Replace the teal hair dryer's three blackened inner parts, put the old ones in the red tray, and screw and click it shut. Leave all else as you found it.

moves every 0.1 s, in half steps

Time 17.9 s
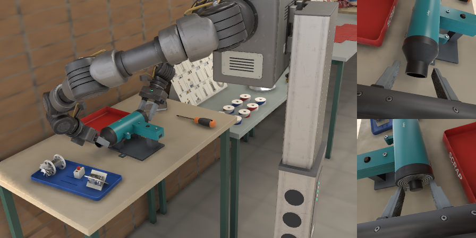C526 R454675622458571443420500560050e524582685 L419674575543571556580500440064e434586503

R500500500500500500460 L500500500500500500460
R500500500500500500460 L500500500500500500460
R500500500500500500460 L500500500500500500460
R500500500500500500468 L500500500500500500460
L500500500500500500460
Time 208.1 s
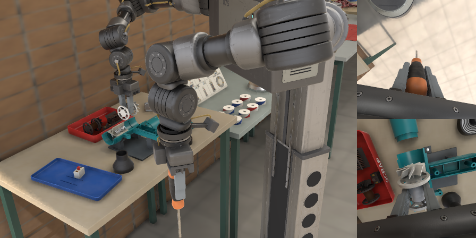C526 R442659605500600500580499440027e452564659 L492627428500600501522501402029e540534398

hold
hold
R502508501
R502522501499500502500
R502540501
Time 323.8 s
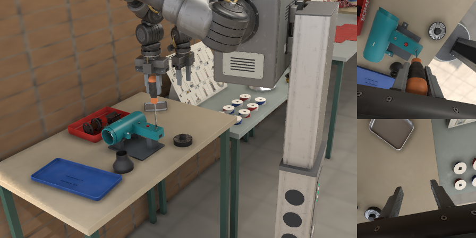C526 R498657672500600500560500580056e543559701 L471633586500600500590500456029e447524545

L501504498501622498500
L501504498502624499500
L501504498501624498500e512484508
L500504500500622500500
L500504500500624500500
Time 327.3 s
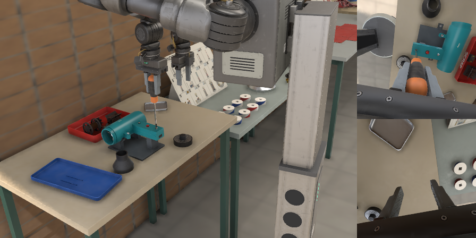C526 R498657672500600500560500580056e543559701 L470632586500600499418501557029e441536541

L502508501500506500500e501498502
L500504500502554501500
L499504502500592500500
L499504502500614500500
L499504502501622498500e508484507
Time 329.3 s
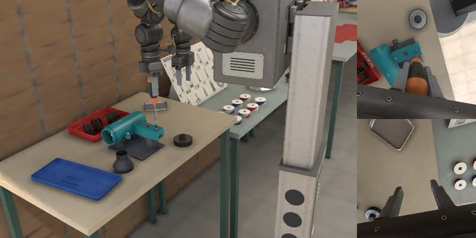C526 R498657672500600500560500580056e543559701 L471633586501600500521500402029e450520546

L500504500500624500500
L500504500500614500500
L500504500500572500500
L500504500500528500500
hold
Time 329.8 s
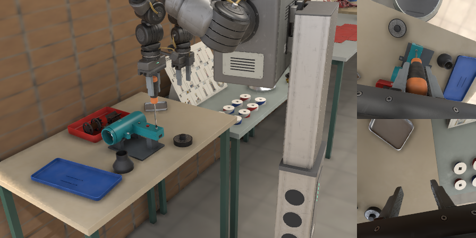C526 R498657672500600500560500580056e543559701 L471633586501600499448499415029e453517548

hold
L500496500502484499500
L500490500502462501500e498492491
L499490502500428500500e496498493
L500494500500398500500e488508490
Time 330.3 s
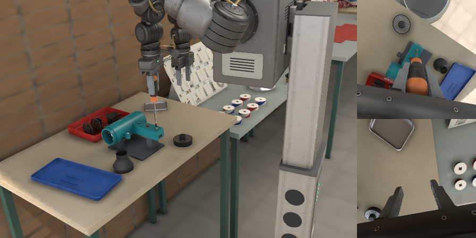C526 R498657672500600500560500580056e543559701 L471632586501600499475500403029e452517547

L500498500500384500500
L499500502502382501500
L499502502502380501500e491516495
L500500500500380500500
L502500501500380500500
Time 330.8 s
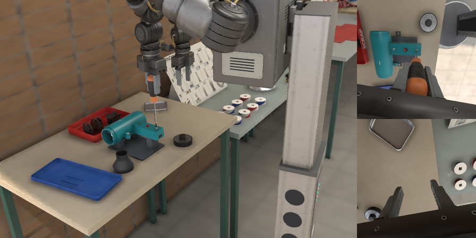C526 R498657672500600500560500580056e543559701 L471632586501600501575500434029e448521545

L499500502500382500500
L498500499499382502500e492514498
L498500499499380502500
L500500500500382500500
L498500499500380500500e490516493
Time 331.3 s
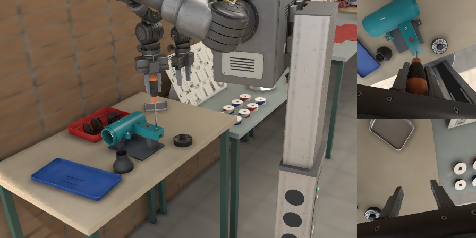C526 R498657672500600500560500580056e543559701 L471632586500600501592500538029e445526543

L499500498500380500500
L499500498499380502500e494512498
L501500498499380502500
L501500498500380500500
L501500498500380500500e492516493
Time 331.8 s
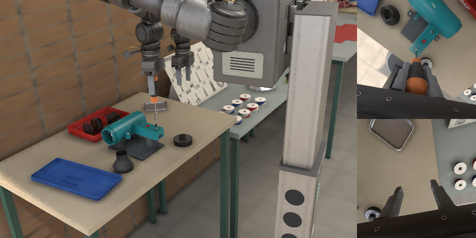C526 R498657672500600500560500580056e543559701 L470632586499600500506500600029e443530542

L501500498500380500500
L501498498500380500500
L501500498499386502500e493514496
L502506499500412500500
L502512499500450500500
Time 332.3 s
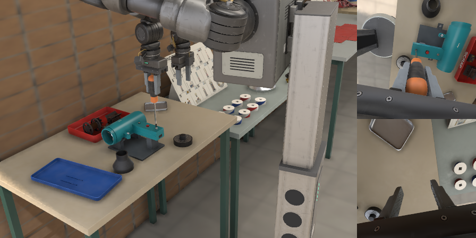C526 R498657672500600500560500580056e543559701 L471632586500600499418500557029e441535541

L500508500500506500500
L499504502500556500500
L499504502500590500500e507486506
L499504502501612498500
L499504502501622498500e507482504
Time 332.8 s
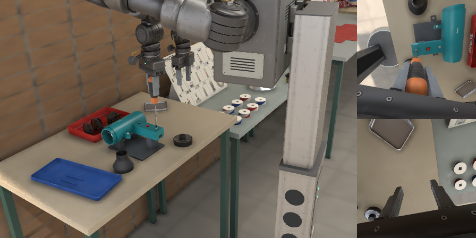C526 R498657672500600500560500580056e543559701 L471633586499600499447501585029e442533542

L499504502502624499500
L499504502502622501500
L501504502502622501500e508484507
L501504502500624500500
L501504502501624498500
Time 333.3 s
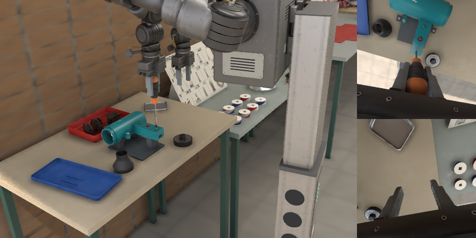C526 R498657672500600500560500580056e543559701 L471633586499600500563501578029e445528544

L501504502501624498500e507484504
L502504501502624499500
L502504501502622499500
L502504501501622498500e509484505
L502504501501624498500
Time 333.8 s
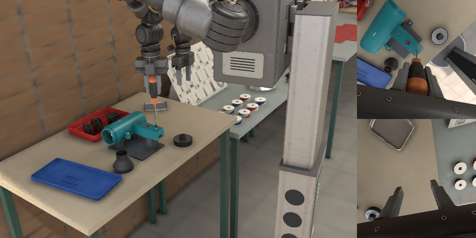C526 R498657672500600500560500580056e543559701 L471633586500600500599500488029e447524545

L502504501501624498500
L502504499501622498500e512484508
L501504498502624499500
L501504498502622499500
L500504500500622500500e515484513
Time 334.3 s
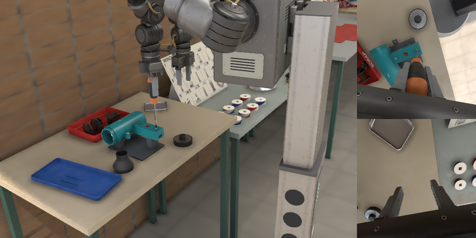C526 R498657672500600500560500580056e543559701 L471633586501600500521500402029e450520546

L500504500500624500500
L500504500500616500500
L500504500500572500500
L498504499501530498500
hold
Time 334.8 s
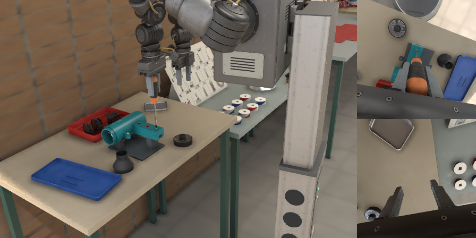C526 R498657672500600500560500580056e543559701 L471633586501600499447499415029e453517548

L500504500
L500502500500498500500
L502496501500484500500
L502490501500462500500e501492496
L500490500502428501500e498496493
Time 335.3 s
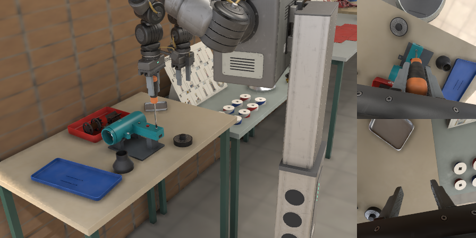C526 R498657672500600500560500580056e543559701 L471632586501600499459500409029e453516548

L500494500502398501500
L502500501500384500500
L499500502500380500500
L499500502500380500500e489516495
L499500502500380500500
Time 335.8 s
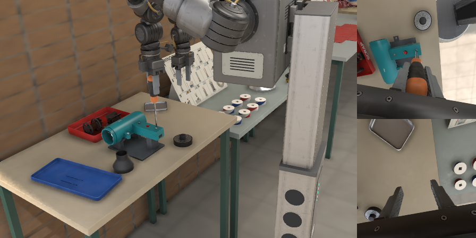C526 R498657672500600500560500580056e543559701 L471632586501600501558500419029e449520545

L499500502499380502500
L498500499499380502500
L498500499500382500500e493512496
L498500499500380500500
L498500499499380502500
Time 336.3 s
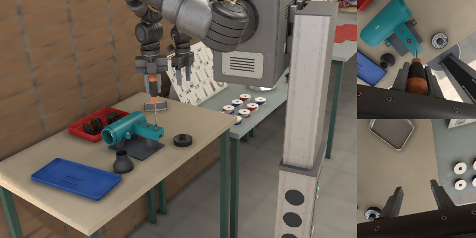C526 R498657672500600500560500580056e543559701 L471632586500600501599500517029e446524544

L501500498499380502500
L501500498500380500500e493516496
L499498498500380500500
L499500498500380500500
L501500498499382502500e491516495
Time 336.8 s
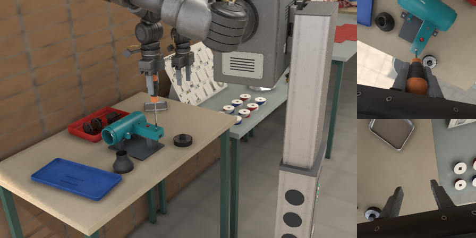C526 R498657672500600500560500580056e543559701 L470632586500600500528500596029e444529542

L501500498499382502500
L501500498500380500500e495512496
L501500498500380500500
L501500498500384500500
L501506498499412502500
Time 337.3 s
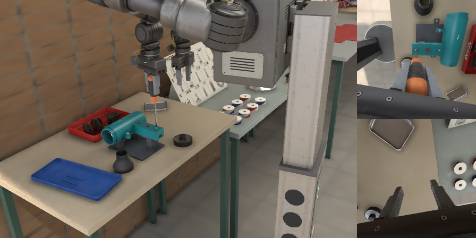C526 R498657672500600500560500580056e543559701 L470632586500600499427501569029e442534541

L501512498500448500500
L500508500500504500500
L499504502500556500500e505490506
L499504502500592500500
L499504502500612500500
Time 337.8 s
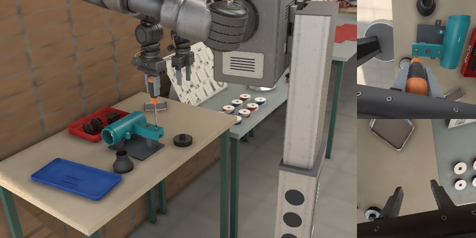C526 R498657672500600500560500580056e543559701 L470633586500600498439501579029e442534542

L499504502500622500500e508482507
L499504502501624498500
L499504502502622499500
L501504502502622499500e509482505
L501504502502624501500
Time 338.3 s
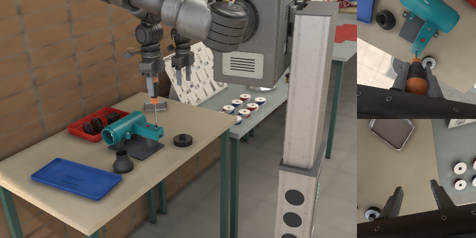C526 R498657672500600500560500580056e543559701 L470633586499600499544501590029e444529543

L501504502502622501500
L501504502500624500500
L501504502501624498500e508484507
L502504501501624498500
L502504501502624499500
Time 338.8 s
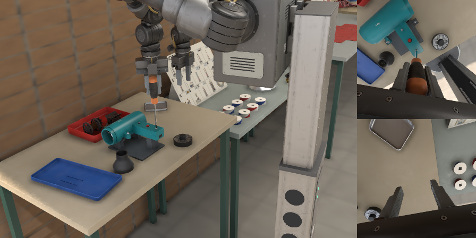C526 R498657672500600500560500580056e543558701 L471633586500600500599500511029e447525545

L502504499502624499500e511484505
L502504501501622498500
L502504501501624498500
L500504500501624498500
L501504498502624499500e514484508
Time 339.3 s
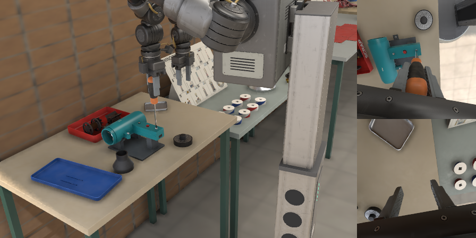C526 R498657672500600500560500580056e543559701 L471633586501600499552499415029e450520547

L501504498502622499500
L501504498500624500500
L500504500500614500500
L498504499500574500500
hold
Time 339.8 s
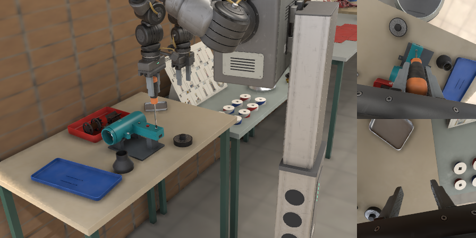C526 R498657672500600500560500580056e543559701 L471633586501600499449499414029e453516549

hold
hold
L500496500500486500500
L499490502500462500500e501492496
L499490502502428501500e496498493
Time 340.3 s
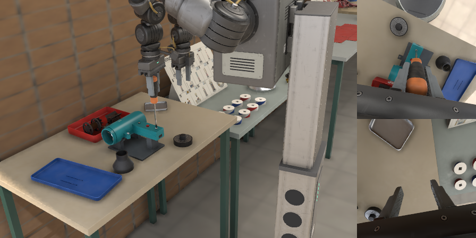C526 R498657672500600500560500580056e543559701 L471632586501600499460499408029e453516548

L502496501502398501500e488508490
L502500501500384500500
L500500500500380500500
L499500502500380500500
L499500502500380500500e490514493
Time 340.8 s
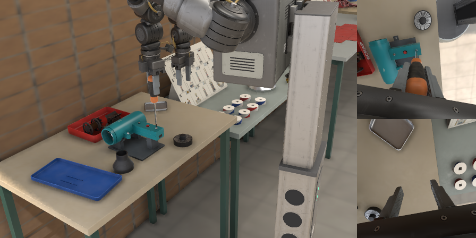C526 R498657672500600500560500580056e543559701 L471632586501600500559500419029e449520546

L499500502499382502500
L500500500499380502500
L500498500502380501500e490514493
L498500499502382501500
L499500498500382500500
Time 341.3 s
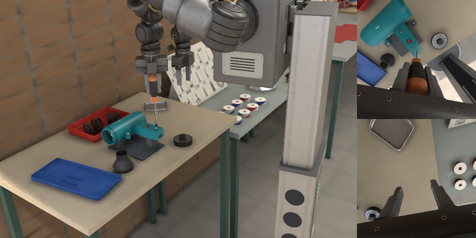C526 R498657672500600500560500580056e543559701 L471632586500600501599500516029e446524544

L498500499500380500500
L498500499499380502500e494514498
L500500500499380502500
L501500498500380500500e493514496
L501500498500378500500
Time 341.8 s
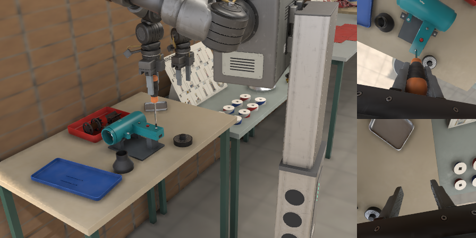C526 R498657672500600500560500580056e543559701 L470632586499600500528500596029e444528543

L499500496500380500500
L499500498500382500500e492514493
L501500498500382500500
L502500499500384500500
L502506499500412500500
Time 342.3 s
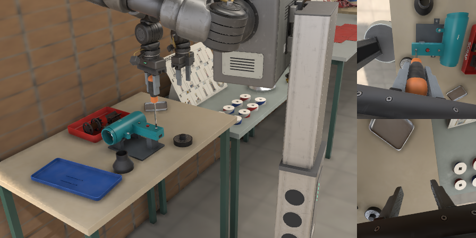C526 R498657672500600500560500580056e543559701 L470632586500600499427500568029e442533541

L502512499500450500500
L500508500500504500500e503500505
L499504502500554500500e505490506
L499504502500592500500
L499504502500614500500e505486504
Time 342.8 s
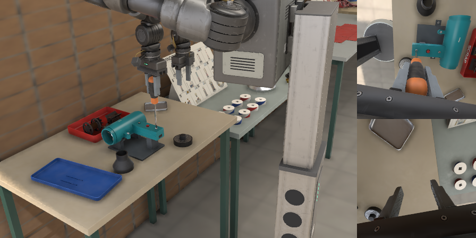C526 R498657672500600500560500580056e543559701 L471633586499600499438501579029e442534542

L499504502501622498500
L499504502501622498500e507482504
L499504502502622499500
L501504502502624501500
L501504502502622501500e510482507
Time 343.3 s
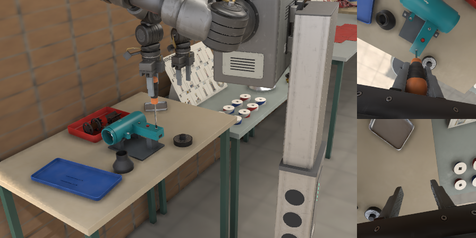C526 R498657672500600500560500580056e543559701 L471633586499600500544501590029e444529543

L501504502501624498500
L501504502501624498500
L502504501501624498500e510484507
L502504501502622499500
L502504501502622499500
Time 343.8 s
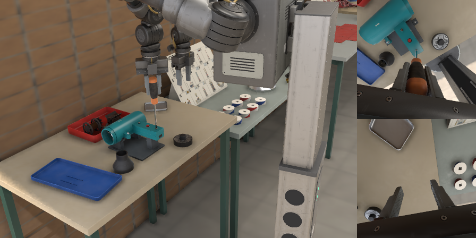C526 R498657672500600500560500580056e543559701 L471633586500600500600500500029e447524545

L502504501501624498500e510486507
L502504501501624498500
L502504499502622499500
L501504498502624499500e512484508
L500504500501622498500e508492507
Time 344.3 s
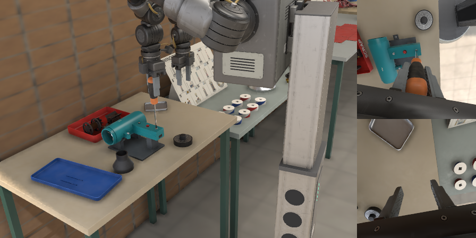C526 R498657672500600500560500580056e543559701 L471633586501600500543500410029e450520547

L500504500500624500500e499504502
L500504500500626500500
L498504499501616498500
L498504499501574498500
hold
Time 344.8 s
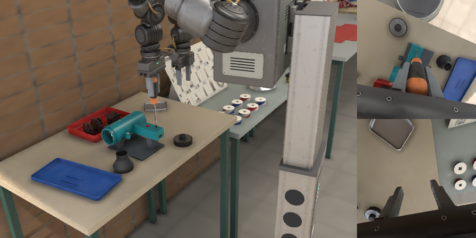C526 R498657672500600500560500580056e543559701 L471633586501600499449499414029e451519548

L500504500502506501500
hold
L500504500
L500502500500498500500
L500496500500484500500
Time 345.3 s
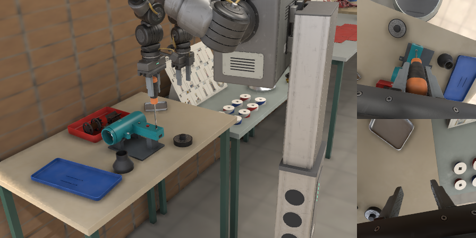C526 R498657672500600500560500580056e543559701 L471633586501600499448499415029e451518548

L500490500500464500500
L500490500502428501500
L502496501502398501500e490508491
L502500501500384500500
L499498502500380500500
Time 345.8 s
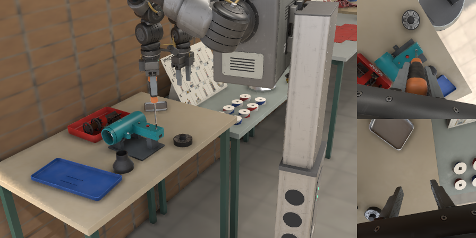C526 R498657672500600500560500580056e543559701 L471632586501600500506500400029e449520546

L499500502500380500500
L499500502500382500500e491514495
L498500501499380502500
L500500500499382502500
L500500500502380501500e493516496
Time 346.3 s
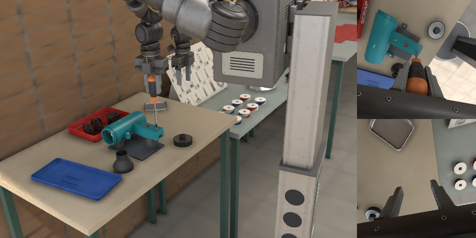C526 R498657672500600500560500580056e543559701 L471632586500600500596500472029e446525544

L498500499502380501500
L498500499500380500500
L500500500500380500500
L499500498499382502500e494514498
L499500498499380502500
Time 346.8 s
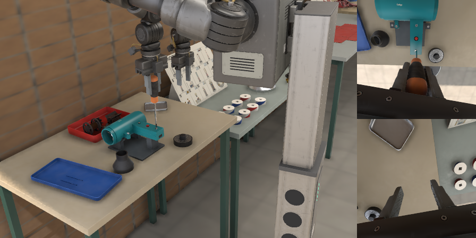C526 R498657672500600500560500580056e543559701 L470632586499600501567500574029e444529542

L501498498500380500500
L501500498500380500500e493516496
L501500498500380500500
L501500498500378500500e496514499
L501500498500380500500
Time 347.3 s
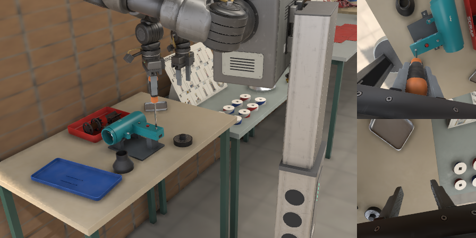C526 R498657672500600500560500580056e543559701 L470632586499600499463500593029e442534541

L501500498500386500500
L501506498500412500500
L501512498500450500500
L500508500500504500500e503500505
L499504502500554500500e503488503
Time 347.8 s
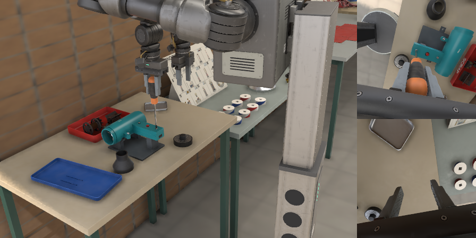C526 R498657672500600500560500580056e543559701 L470633585500600499417501556029e441537541

L499504502500588500500
L499504502500606500500
L499504502500614500500e507484506
L499504502502614499500
L499504502502612499500
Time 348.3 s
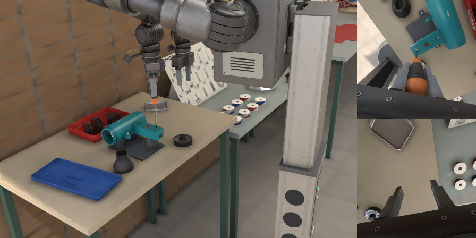C526 R498657672500600500560500580056e543559701 L470633586499600499494501600029e442533542

L501504502502614501500e508484507
L501504502500614500500
L501504502500614500500
L501504502501616498500e507486504
L500504500502614499500
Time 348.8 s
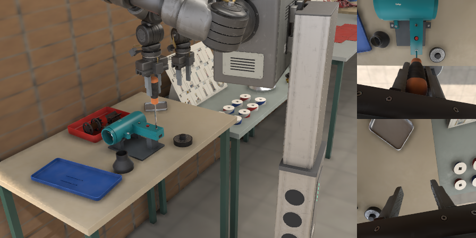C526 R498657672500600500560500580056e543559701 L471633586499600499583501556029e444529544

L502504501502614499500
L502504501502614499500e507486504
L502504501501616498500
L502504501500618500500
L502504501500618500500
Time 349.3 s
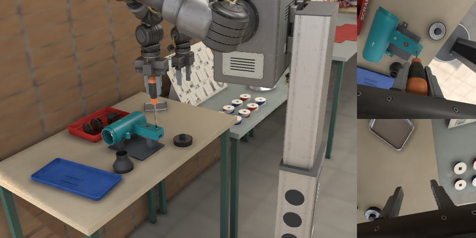C526 R498657672500600500560500580056e543559701 L471633586500600500590500457029e447525545

L500504500501608498500e510486507
L500504500502572499500
L500504500502532501500
hold
hold
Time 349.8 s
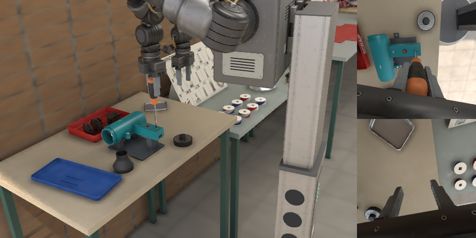C526 R498657672500600500560500580056e543559701 L471633586501600500560499420029e448523546

L500500500
L500494500
L502482501502504499500
L503468503502500499500
L507458511507486498500
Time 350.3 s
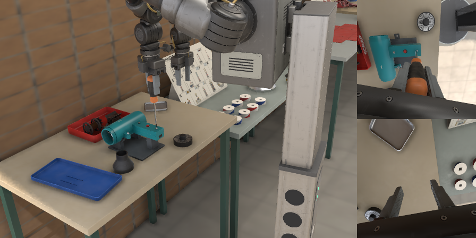C526 R497657673500600500560500580056e543559701 L471630587502600501560500420029e448522545

L510460515511466497500
L514488523514444494500
R499500498 L513506533519426491500e486522492
R494494492494506498500 L513518539522414490500
R490484485488514497500 L517520542523408486500
